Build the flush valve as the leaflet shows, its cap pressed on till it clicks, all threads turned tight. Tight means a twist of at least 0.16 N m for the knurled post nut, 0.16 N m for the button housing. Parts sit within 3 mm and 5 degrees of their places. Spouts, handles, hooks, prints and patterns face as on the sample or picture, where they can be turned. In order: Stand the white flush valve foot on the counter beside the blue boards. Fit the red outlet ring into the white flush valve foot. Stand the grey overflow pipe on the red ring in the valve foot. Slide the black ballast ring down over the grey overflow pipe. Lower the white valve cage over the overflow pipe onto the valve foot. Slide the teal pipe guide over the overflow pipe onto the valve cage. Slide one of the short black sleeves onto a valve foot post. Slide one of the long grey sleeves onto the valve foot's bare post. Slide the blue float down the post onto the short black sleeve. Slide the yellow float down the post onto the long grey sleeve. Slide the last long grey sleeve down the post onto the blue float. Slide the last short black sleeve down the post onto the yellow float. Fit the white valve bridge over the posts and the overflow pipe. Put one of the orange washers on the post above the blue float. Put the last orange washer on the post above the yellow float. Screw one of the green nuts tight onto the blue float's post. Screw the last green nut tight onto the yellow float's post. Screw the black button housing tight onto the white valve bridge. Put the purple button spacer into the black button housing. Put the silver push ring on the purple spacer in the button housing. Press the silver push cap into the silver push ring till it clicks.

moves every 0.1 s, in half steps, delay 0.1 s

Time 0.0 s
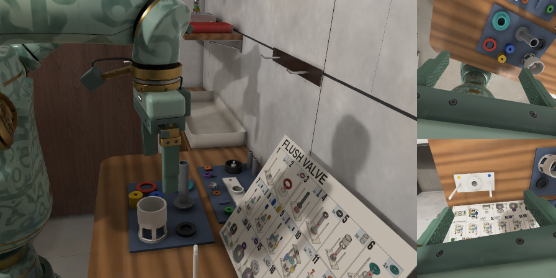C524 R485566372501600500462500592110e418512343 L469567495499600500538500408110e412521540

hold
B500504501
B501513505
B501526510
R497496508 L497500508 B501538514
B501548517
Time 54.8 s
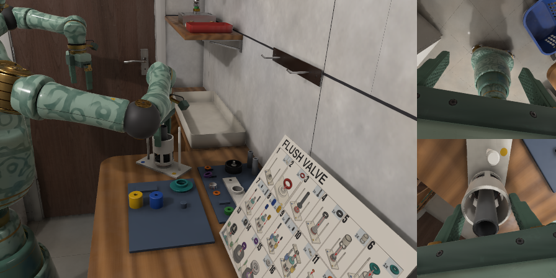C524 R465624525500600501472501404068e462578453 L376601598500600499574500433110e306539614

R499510499
R499510499
R499508499
R500504500
hold
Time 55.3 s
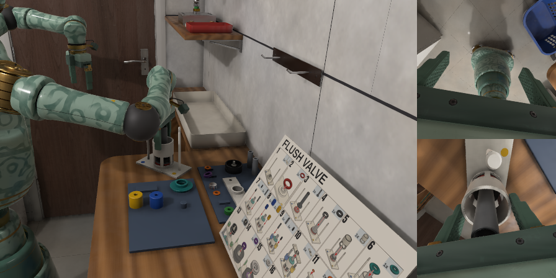C524 R465627525500600501472501404069e462579453 L376601598500600499574500433110e306539614

hold
R500500500500500500510
R500500500500500500508
hold
hold
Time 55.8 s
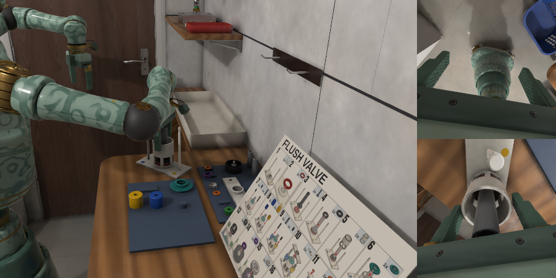C524 R466627525500600501472500404076e462579453 L376601598500600499574500433110e306539614

R499496499
R499486499
R499472499
R499456499
R500444497
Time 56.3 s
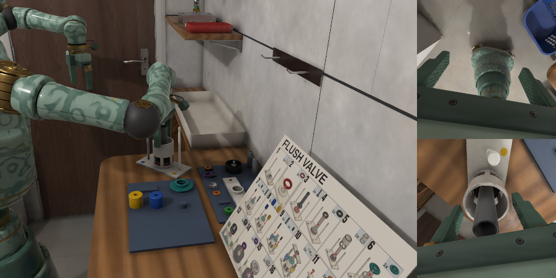C524 R465621525500600501472501404076e463576453 L376601598500600499574500433110e306539614

R503436492500504500500
R509434480500506500500
R521440458500512500500
R531450437499518501477
R539466422499522501500
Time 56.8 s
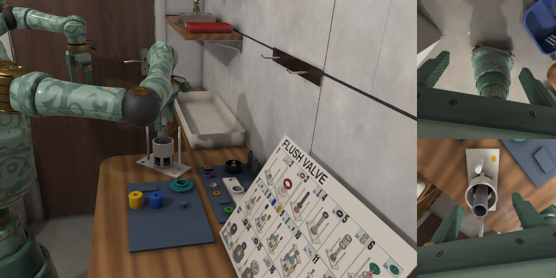C524 R469607518500600501465501406076e463568449 L376601598500600499574500433110e306539614

R545484413500524500500
R545510411500526500500
R543536412500524500500
R536558427499520499500
R527572444499516499500
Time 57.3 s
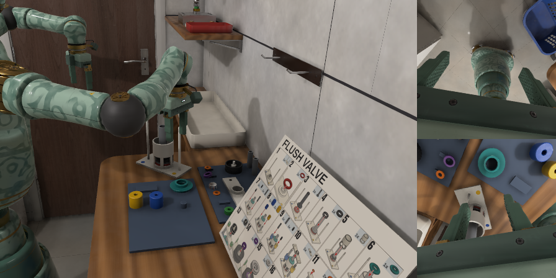C524 R480609495500600501445501416053e458566429 L376601598500600499574500433110e306539614

R518580464500510500500
R510582479500506500500
R503578492
R500568497
R500548500
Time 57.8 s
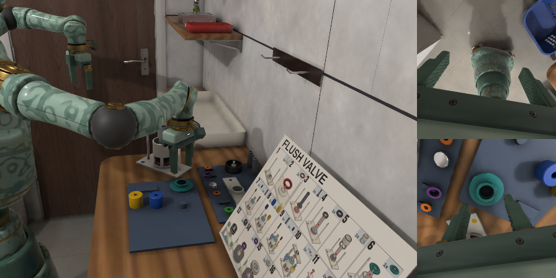C524 R484630488500600500439500421053e455569422 L376601598500600499574500433110e306539614

R499528501
R497512500
R499502499
hold
hold
R500504500
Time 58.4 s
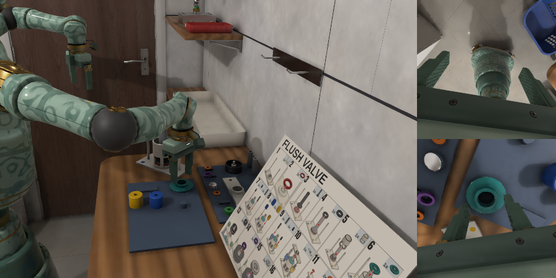C524 R484636488500600501439501421053e455571422 L376601598500600499574500433110e306539614

R500512500
R500522500
R500528500
R497522500
R497512500
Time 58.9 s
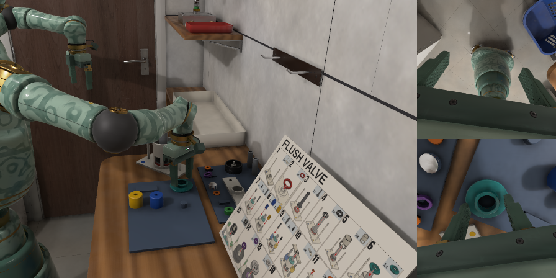C524 R484641488500600500439500421053e455573423 L376601598500600499574500433110e306539614

R499504499
hold
hold
R500500500500500500480
hold
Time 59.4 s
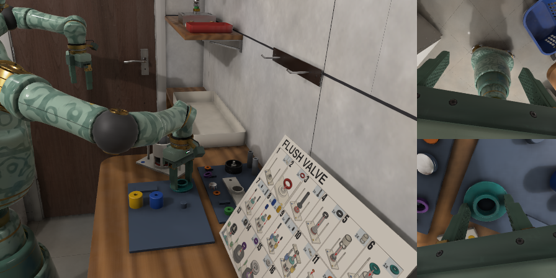C524 R484642488500600501439501421053e455573423 L376601598500600499574500433110e306539614

hold
hold
R499496499
R499484499500500500494
R500466500
R499448501
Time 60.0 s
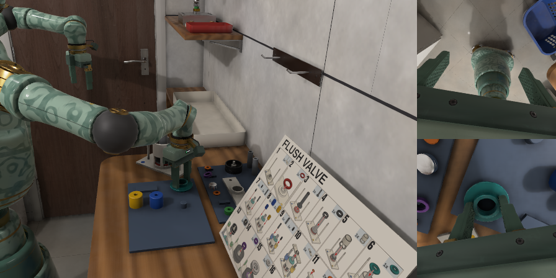C524 R484641488500600501439501421039e455573423 L376601598500600499574500433110e306539614

R499432501
R500422500
R499416499
R496414507
R491414520
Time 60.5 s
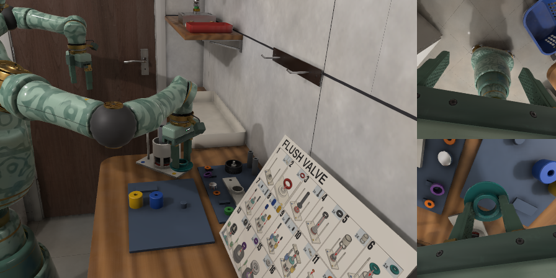C524 R484623488500600501439501421039e454568422 L376601598500600499574500433110e306539614

R479420542
R467428564
R459442578
R455460587
R454482588
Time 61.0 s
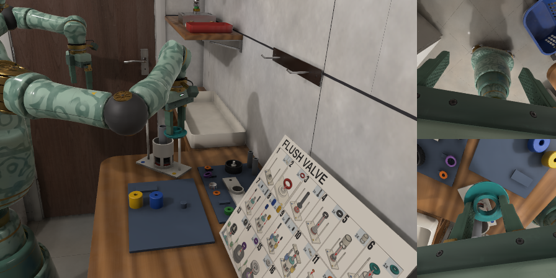C524 R477602501500600501439501421039e460566433 L376601598499600499574500433110e306539614

R455500587
R461516573
R470524556
R482522534
R490516518
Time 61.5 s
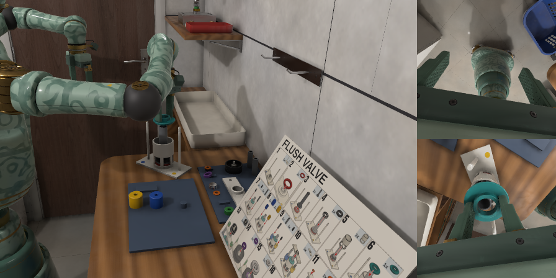C524 R467603522500600500439500421039e464566452 L376601598499600499574500433110e306539614

R496508507
hold
hold
hold
R500504497
R500508497
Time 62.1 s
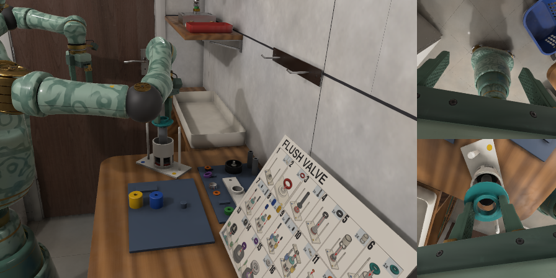C524 R466605525500600501439500421039e464567454 L376601598500600499574500433110e306539614

R500510500
R500508500
R499508499
R499510499
R500510500
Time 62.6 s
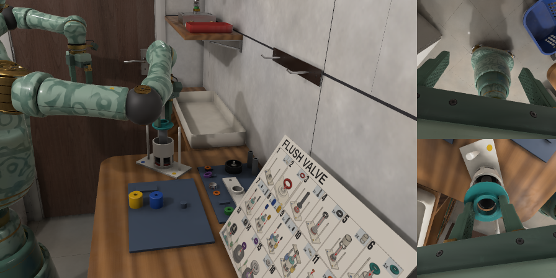C524 R466609525500600501439500421039e464569454 L376601598500600499574500433110e306539614

R500510500
R499508499
R499508499
R499508499
R500510500
